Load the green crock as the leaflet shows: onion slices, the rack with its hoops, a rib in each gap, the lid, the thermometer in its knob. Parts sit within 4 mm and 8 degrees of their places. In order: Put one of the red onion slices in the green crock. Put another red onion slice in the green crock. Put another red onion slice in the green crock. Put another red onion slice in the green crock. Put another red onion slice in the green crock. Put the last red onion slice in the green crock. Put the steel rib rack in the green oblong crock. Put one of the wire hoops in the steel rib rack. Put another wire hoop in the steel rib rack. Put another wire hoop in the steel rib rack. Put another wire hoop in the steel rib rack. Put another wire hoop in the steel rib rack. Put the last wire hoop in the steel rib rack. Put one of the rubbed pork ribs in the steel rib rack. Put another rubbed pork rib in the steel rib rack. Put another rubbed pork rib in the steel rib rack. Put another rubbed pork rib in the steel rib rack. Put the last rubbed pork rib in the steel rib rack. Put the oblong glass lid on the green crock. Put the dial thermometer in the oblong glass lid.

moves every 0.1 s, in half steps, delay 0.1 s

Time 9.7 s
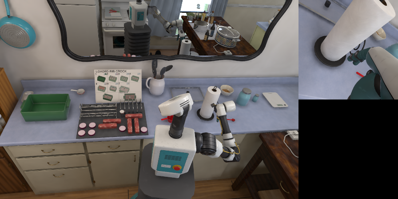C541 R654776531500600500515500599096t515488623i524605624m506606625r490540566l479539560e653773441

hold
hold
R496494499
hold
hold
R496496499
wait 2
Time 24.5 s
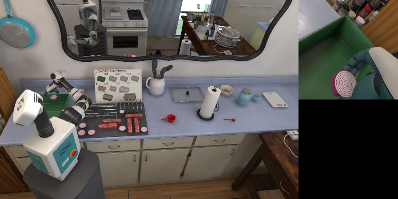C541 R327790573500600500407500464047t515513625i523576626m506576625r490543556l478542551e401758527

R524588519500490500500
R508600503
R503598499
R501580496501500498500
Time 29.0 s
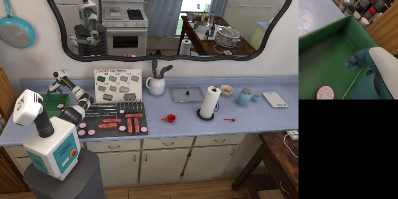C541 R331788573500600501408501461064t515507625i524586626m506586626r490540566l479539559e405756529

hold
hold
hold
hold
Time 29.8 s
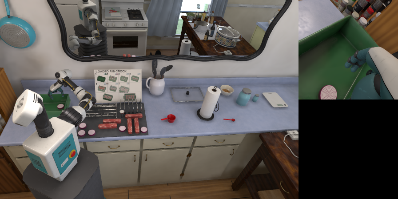C541 R334788572500600500407500464064t515507625i524586626m506586626r490540566l479539559e408755526

B508537447
B510543438
B511548432
B512552426
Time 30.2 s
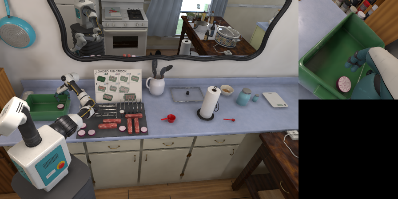C541 R353787563500600500402500482064t515507625i524586626m506586626r490540566l479539559e418755505

B513554421
B513555420
B513555421
B512552425
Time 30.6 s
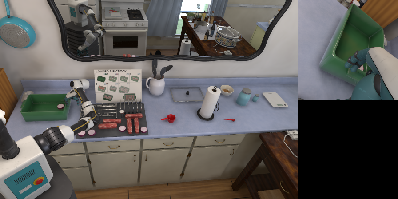C541 R372787551500600500400500503064t515507625i524586626m506586626r490540566l479539559e423755484

B512549429
B510544437
B508537446
B506530456
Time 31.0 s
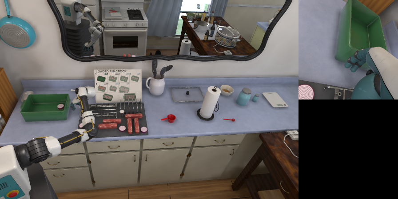C541 R387787536500600500403500522064t515507625i524586626m506586626r490540566l479539559e424755459

B505522468
B503513481
hold
hold
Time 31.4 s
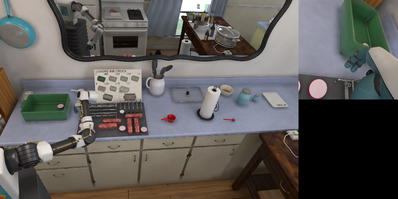C541 R393787529500600500405500530064t515507625i524586626m506586626r490540566l479539559e423755448

hold
hold
hold
hold
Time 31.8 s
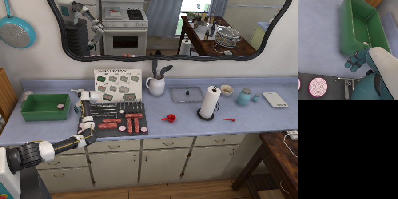C541 R393787530500600500405500530064t515507625i524586626m506586626r490540566l479539559e423755447

hold
hold
hold
R491506484500504500500t500495500i500505500m500505500
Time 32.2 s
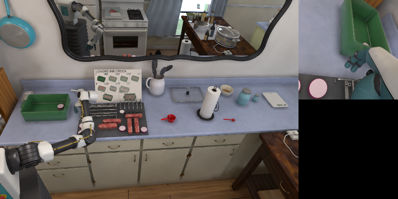C541 R393787530500600500405500530064t515507625i524586626m506586626r490540566l479539559e423755447

R485520473500508500500
R485548473500508500500
R491572484
R496586495
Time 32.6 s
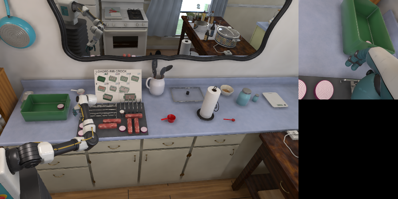C541 R391794526500600500406500534073t515503625i524591626m506591626r490540566l479539559e427756443

R498586499
R498572499
R498552496
R499524497
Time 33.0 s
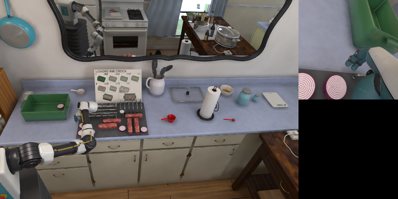C541 R391810526500600500406500534073t515503625i524591626m506591626r490540566l479539559e423763441

hold
hold
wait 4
R498496499
hold
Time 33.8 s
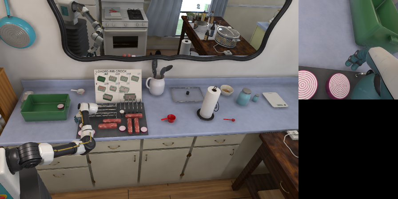C541 R391812526500600500406500534073t515503625i524591626m506591626r490540566l479539559e422765441

hold
R499496497
hold
R499498497t500505500i500496500m500494500
R498512496t500511500i500490500m500488500
R498526496t500511500i500489500m500488500
R498534496t500510500i500489500
R498530499t500502500i500496500m500494500
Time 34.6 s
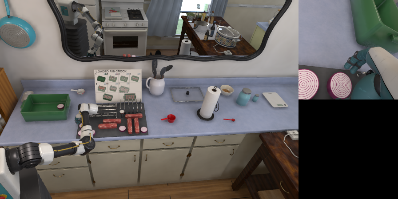C541 R391815526500600500406500534054t515512625i524582626m506581626r490540566l479539559e421766441

R498518499t500498500i500496500m500499500
Rt501513498i499494499m500493498r500500499l500500499
Rt502529494i499488497m500488496r500500497l501500497
Rt503539489i498483496m500482494
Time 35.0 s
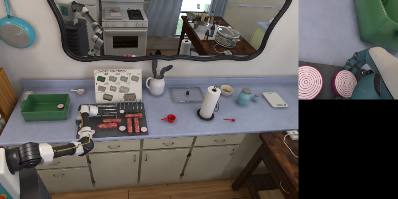C541 R391819526500600500406500534050t515512625i524577626m506577625r490540566l479539559e419768441

Rt503536490m500483495r500500497l501501497
Rt503534491i498483497m500482495r500500497l501501497
Rt502530493i499484497m499484496
R497494498t502526495i499486498m499486497r500500497l500500498
